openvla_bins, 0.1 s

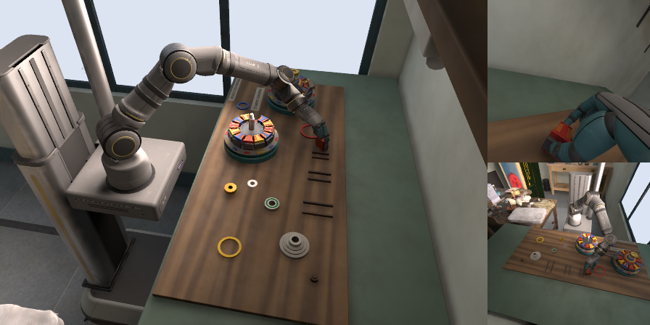R 238 -73 1100, 41 72 56, 35 44 -83, 16, tips 13 19 104, 13 59 105, 6 36 57. Base. Camera 765, 0 -72 -69

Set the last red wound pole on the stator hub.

112 118 126 128 136 136 3 128 125 129 127 131 129 128 128 128 128 128 128
